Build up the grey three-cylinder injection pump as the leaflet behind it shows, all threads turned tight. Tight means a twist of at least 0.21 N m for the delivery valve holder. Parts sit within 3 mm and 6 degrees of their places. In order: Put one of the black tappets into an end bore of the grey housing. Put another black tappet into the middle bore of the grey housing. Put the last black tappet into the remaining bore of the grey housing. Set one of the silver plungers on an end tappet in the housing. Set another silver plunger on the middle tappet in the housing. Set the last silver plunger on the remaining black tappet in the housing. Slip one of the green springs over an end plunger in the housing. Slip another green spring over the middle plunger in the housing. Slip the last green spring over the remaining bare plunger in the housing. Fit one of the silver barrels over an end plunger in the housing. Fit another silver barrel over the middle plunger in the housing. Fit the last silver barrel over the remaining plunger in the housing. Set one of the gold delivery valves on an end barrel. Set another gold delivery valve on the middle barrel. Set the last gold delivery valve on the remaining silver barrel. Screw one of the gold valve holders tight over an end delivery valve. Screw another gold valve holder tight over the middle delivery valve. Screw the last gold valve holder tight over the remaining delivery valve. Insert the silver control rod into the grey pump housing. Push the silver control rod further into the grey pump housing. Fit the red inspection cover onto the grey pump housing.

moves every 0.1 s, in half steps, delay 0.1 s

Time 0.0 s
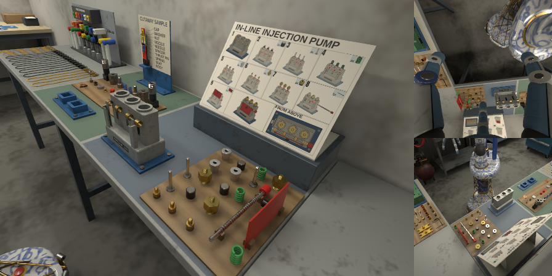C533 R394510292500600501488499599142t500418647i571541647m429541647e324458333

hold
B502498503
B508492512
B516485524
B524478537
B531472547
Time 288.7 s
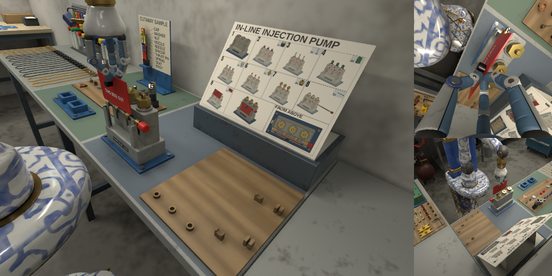C533 R446549389500600500571500570000t500492646i506505645m496505646e412457321

hold
R500504500498500506500
R500510500497500510500
R502514501
R500516500
R502516501
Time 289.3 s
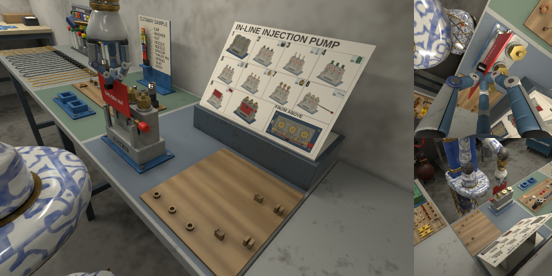C533 R446552389496600498571504570000t500492646i506505645m496505646e413458323

R505514504
R505512506
R503512503
R502516501
R502520501
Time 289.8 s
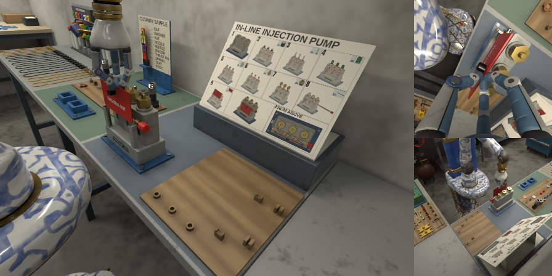C533 R447556390496600498571504570000t500492646i506505645m496505646e414458326

R500526500
R498530499
R498534499
R500538500
R500534500
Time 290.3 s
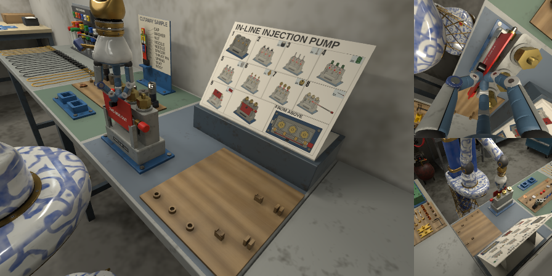C533 R447565390496600498571504570000t500492646i506505645m496505646e416458330

R500528500
R500518500
R500510500
R500504500
hold
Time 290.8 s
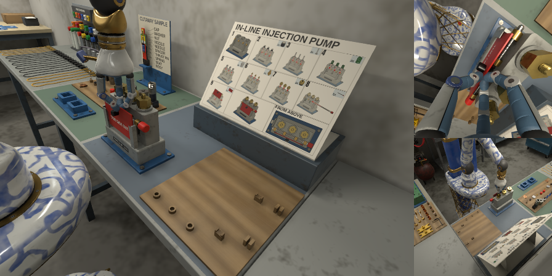C533 R447571390496600498571504570000t500492646i506505645m496505646e418459334

hold
R500500500t500511494i488492492m513491491
Rt500501500i499500500m501500500
Rt500499500i501500500m499500500
Rt500499499i501500499m499500499
Rt500499499i501500499m499500499
Rt500498499i502501499m498501499
